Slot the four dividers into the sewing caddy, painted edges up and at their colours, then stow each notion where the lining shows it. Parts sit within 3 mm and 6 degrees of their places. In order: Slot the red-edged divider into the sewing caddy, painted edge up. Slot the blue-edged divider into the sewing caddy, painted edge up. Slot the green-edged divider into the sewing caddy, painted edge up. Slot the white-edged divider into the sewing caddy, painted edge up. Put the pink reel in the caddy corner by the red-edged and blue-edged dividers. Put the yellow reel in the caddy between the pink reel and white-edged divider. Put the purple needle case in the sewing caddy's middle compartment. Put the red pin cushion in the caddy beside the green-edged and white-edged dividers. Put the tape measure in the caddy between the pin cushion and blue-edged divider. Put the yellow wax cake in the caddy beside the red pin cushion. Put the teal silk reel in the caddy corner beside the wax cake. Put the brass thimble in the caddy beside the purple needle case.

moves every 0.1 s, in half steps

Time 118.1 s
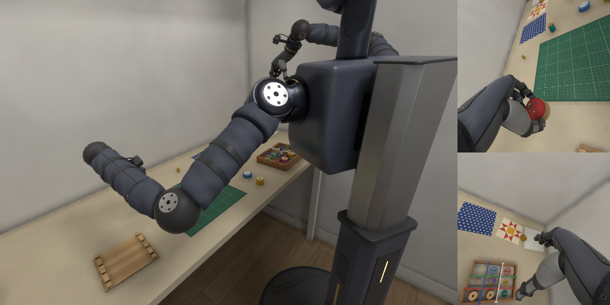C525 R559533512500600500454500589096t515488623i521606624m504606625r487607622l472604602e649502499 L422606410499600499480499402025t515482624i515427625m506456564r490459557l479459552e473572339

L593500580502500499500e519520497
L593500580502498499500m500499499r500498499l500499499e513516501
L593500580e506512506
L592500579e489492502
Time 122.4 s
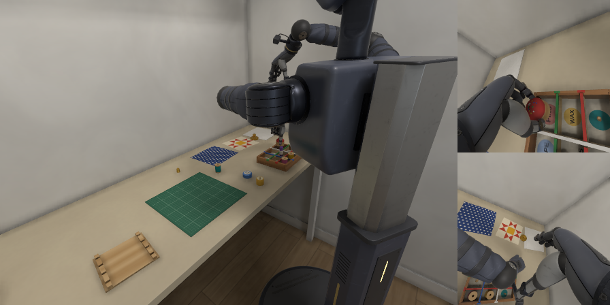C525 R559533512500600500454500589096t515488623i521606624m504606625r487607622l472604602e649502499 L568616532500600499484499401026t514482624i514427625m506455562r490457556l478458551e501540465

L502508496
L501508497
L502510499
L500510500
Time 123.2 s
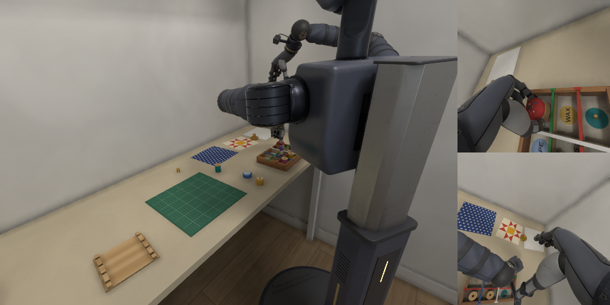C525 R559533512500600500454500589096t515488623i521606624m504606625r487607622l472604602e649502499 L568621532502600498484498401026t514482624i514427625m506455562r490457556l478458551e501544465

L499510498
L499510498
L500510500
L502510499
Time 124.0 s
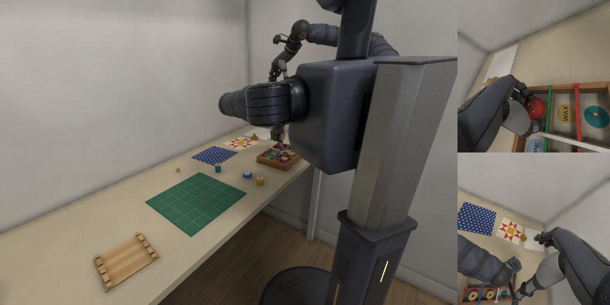C525 R559533512500600500454500589096t515488623i521606624m504606625r487607622l472604602e649502499 L568625532502600498484498401026t514482624i514427625m506455562r490457556l478458551e502546464

hold
hold
R511498502 L500500500t500492499i501509499
R525498502 L500498500t500499500i500501500
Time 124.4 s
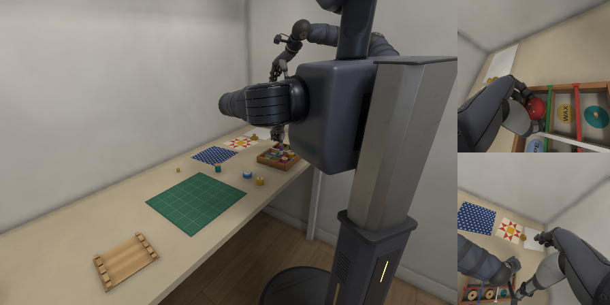C525 R560533512500600500454500589096t515488623i521606624m504606625r487607622l472604602e650502499 L568625532502600498484498401026t514482624i514427626m506455562r490457556l478458551e502547464

R550496503500498500500 Lt500501500i500499500
R571494506500496500500 L500496500t500503500i500498500
R578498506500496500500 L500486500t500503500i500497500
R575504506500496500500 L500470500e494476502
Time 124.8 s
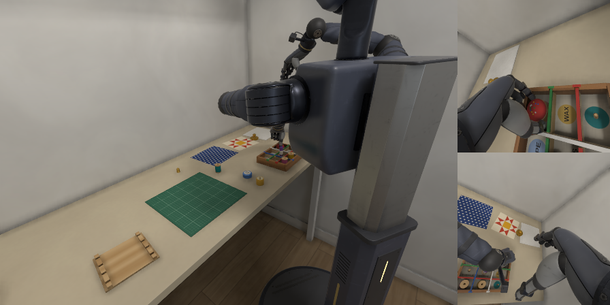C525 R575533513500600501452499587096t515488623i521606624m504606625r487607622l472604602e664506496 L568623532502600498484498401031t514485624i514424626m506455562r490457556l478458551e501546464

R555504504 L498450497t500501500i500497500m500501503r500501502l500501501e489464502
R533504503500498500500 L495438492498502501500t500499500m500501506r500504503l501503503e479458497
R513502501 L479444475500512500500t501499500r500501505l500501504e460458490
R502500499 L463458457500522500500t501499500i501500500m500500506r500501504l500501503
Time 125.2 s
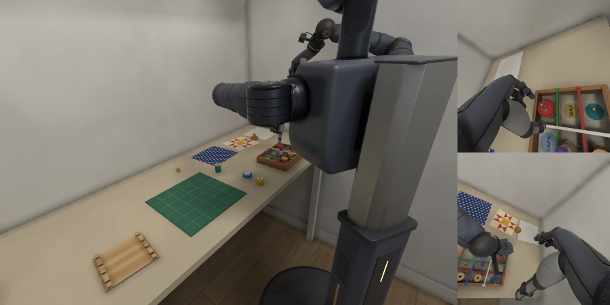C525 R582533514500600501450499587096t515488623i521606624m504606625r487607622l472604602e672508492 L565611528502600498478498402031t515485624i514422626m506456568r490459560l478460554e496537464

R497500499499500498500 L445478433500534500500m500500506r500498505l500500506
L432492418500542500500t500499500r500501505
R499500498 L425500408500546500500m500500503r500501505e404474436
Re500500500 L424502406500548500500m500500502e411466429
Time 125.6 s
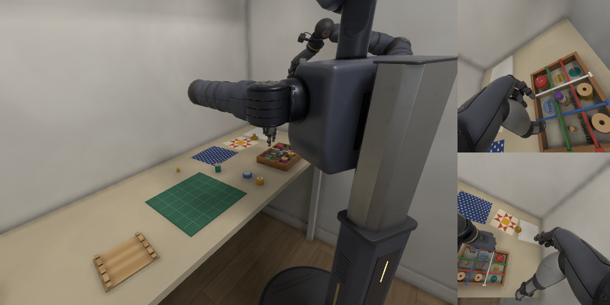C525 R582533514500600500450500587096t515488623i521606624m504606625r487607622l472604602e672508493 L552609513501600498453499412030t515484624i515422626m506456573r490460565l478461559e476531453

L426500405500548500500
L426500405500548500500
L427500409500546500500
L430502414500544500500e445484419
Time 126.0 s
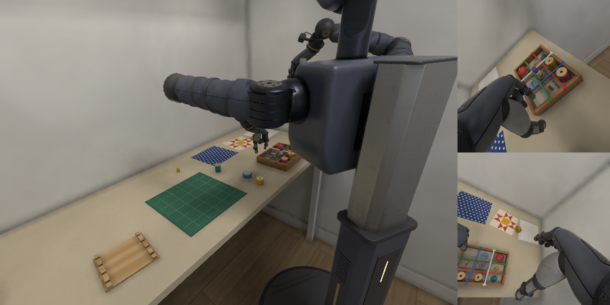C525 R582533514500600500450500587096t515488623i521606624m504606625r487607622l472604602e672508493 L534609490500600500422500437030t515484624i515422626m506456574r490460566l478460559e460524436

L430502414498544501500e444520407
L429502413498546501500e448534398
Re502496499 L439510425500540500500e463528414
L454522444499530498500e476526442
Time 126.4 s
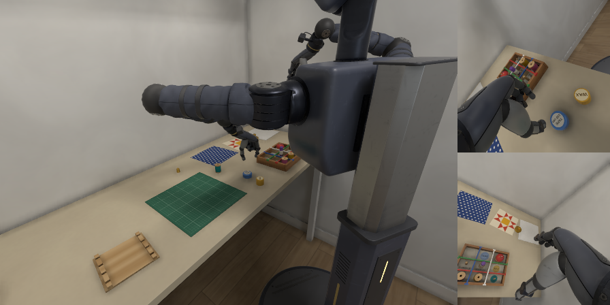C525 R582533514500600500450500587096t515488623i521606624m504606625r487607622l472604602e672509492 L520610473500600500407500463030t515484624i515422626m506456574r490460566l478460559e449529415

L474538467497518499500e492522477
L490552485
L496546498
L498532501500500500500
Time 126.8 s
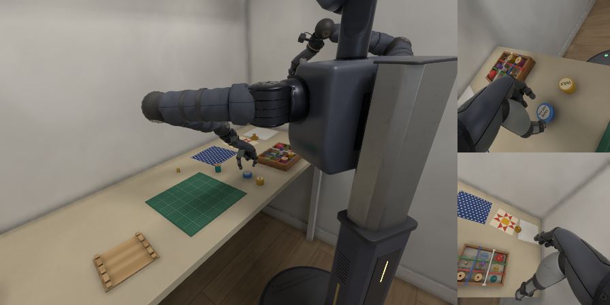C525 R582534514500600500450500587096t515488623i521606624m504606625r487607622l472604602e672508492 L517619470500600499405500468030t515484624i515422626m506456574r490460566l478460559e448534413

L500516500
hold
hold
hold
L500506500t500502500i500498500
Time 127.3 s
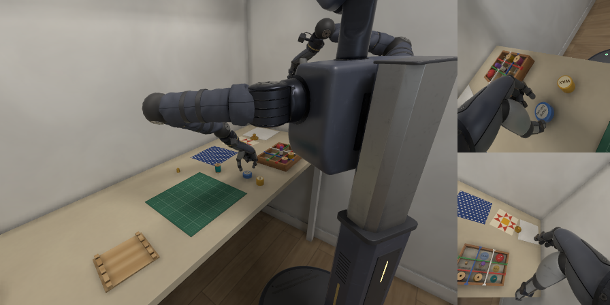C525 R582533514500600500450500587096t515488623i521606624m504606625r487607622l472604602e672508492 L517621470500600499405500468030t515484624i515422626m506456574r490460566l478460559e448535413

L500514500t500505500i500495500
L499524503501502502500
L501530504
L499526503502500499500
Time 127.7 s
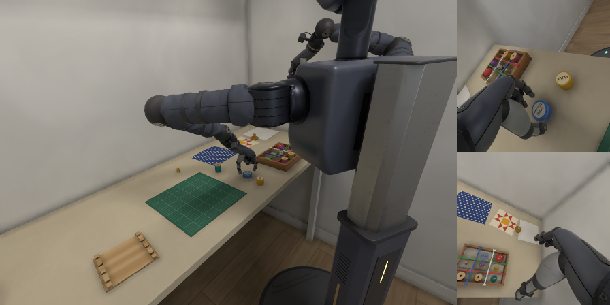C525 R582533514500600500450500587096t515488623i521606624m504606625r487607622l472604602e672508492 L517626471499600500405499469037t515489624i515418626m506456574r490460566l478460559e449537415

L501516502502500499500
L500508500
hold
hold
hold
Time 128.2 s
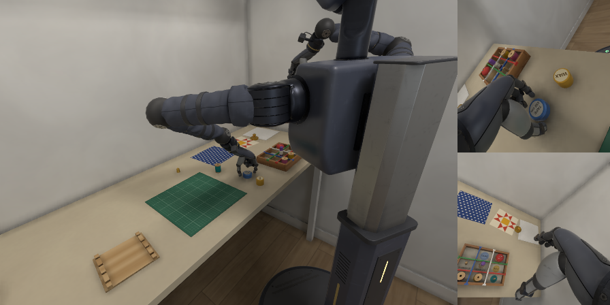C525 R582533514500600500450500587096t515488623i521606624m504606625r487607622l472604602e672508492 L517628471500600500405500469037t515489624i515417626m506456574r490460566l478460559e449539415

Lt500494500i500505500
hold
hold
Lt500496500i500505500
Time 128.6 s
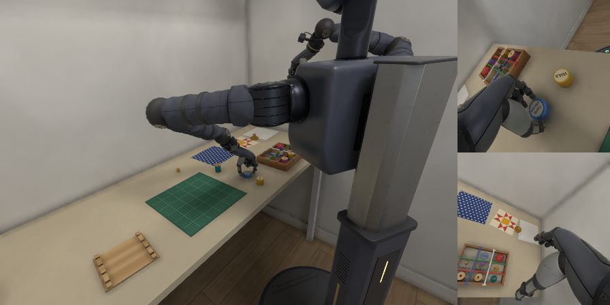C525 R582533514500600500450500587096t515488623i521606624m504606625r487607622l472604602e672508492 L517628471500600500405500469029t515484624i515422626m506456574r490460566l478460559e449539415

Lt500497500i500505500
Lt500496500i500505500
Lt500496500i500506500
Li500504499
Lt501491498i501509498m500500497r500500498l501500498
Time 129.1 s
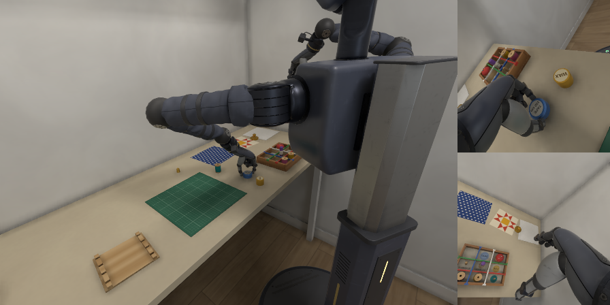C525 R582533514500600500450500587096t515488623i521606624m504606625r487607622l472604602e672508492 L517628471500600500405500469025t515482625i515426626m506456574r490460566l478460559e449539415

Lt501486497i501514497r500500497
L500494500t501486497m500500497l501499497
L500484500t501485497i502515497m500500497r500500497
L503464505i502515497m500500497r500500497l500500498e496474498
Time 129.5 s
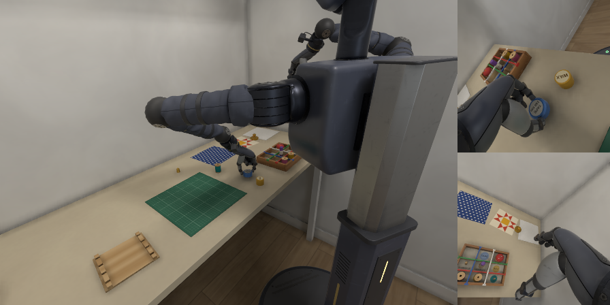C525 R582533514500600500450500587096t515488623i521606624m504606625r487607622l472604602e672508492 L517625471500600500405500469024t515480624i515427625m506456570r490460563l479460556e449538415

L509440511m500500497r500500497l500500498
L523428528500502500500
L539426549500504500500m500500497r500500497l500499498
L555440567498506501500e530476571
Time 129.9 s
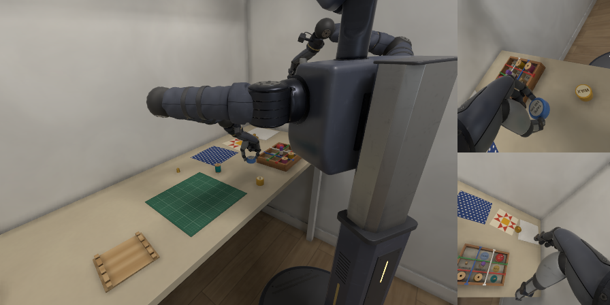C525 R582533513500600500450500587096t515488623i521606624m504606625r487607622l472604602e672508492 L524610479500600501404500471024t515480624i515427625m506456567r490460559l479459554e450531419

L564464580498506501500e544486589
L570484588500506500500m500500497r500499498l500499498e554498594
L572494589502506499500e565508592
L571498587502506499500e570516586
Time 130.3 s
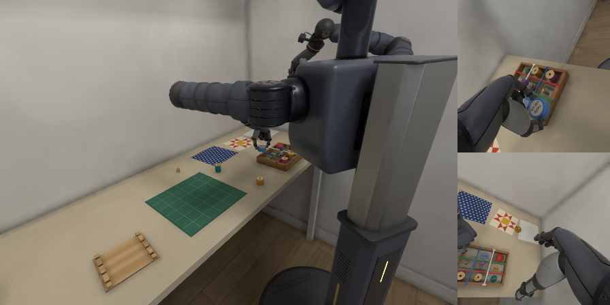C525 R582534514500600500450500587096t515488623i521606624m504606625r487607622l472604602e672508492 L540607498500600500403500476024t515480624i515427625m506456564r490459557l478458552e462530439

L570500586500506500500m500499498r499499499l500500499e576516579
L564504580500506500500
L558512570502504499500
L541526552502504499500t500486497r500498499
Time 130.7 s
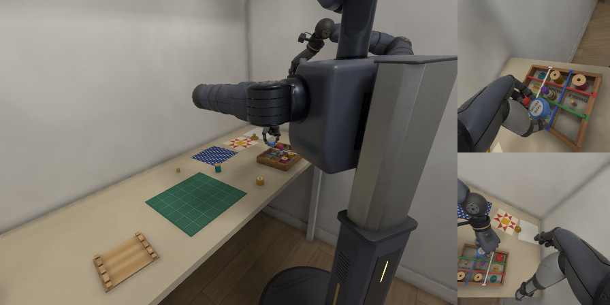C525 R582534514500600500450500587096t515488623i521606624m504606625r487607622l472604602e672508492 L554609514500600499402500480024t515480624i515427625m506455562r490459556l478458551e479536454

L522538531
L509540513
L502530503
L500518500
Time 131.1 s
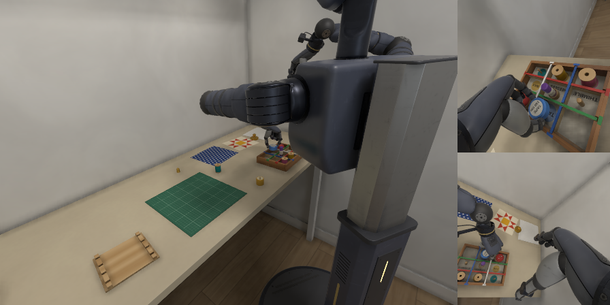C525 R582533514500600500450500587096t515488623i521606624m504606625r487607622l472604602e672508492 L555616517500600500402500481024t514480624i515427625m506455562r490457556l478458551e485542457

hold
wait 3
L500500500
L501504502502500499500
L501506502
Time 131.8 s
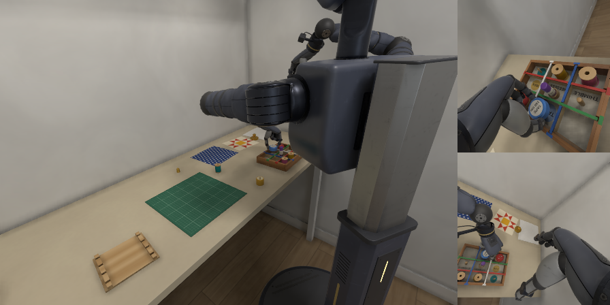C525 R582533514500600500450500587096t515488623i521606624m504606625r487607622l472604602e672508492 L556617518500600500402500481024t514480624i515427625m506455562r490457556l478458551e485543457

L500508500
L502510499e505502504
L502512499e504500502
L500510500
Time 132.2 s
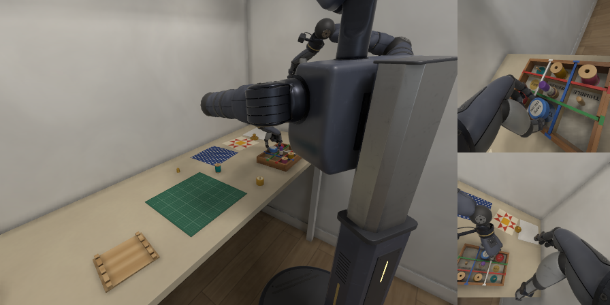C525 R582534514500600500450500587096t515488623i521606624m504606625r487607622l472604602e672508492 L556619518501600501402501481024t514480624i515427625m506455562r490457556l478458551e485544458

L499510498
L500510500
L500510500
L500510500
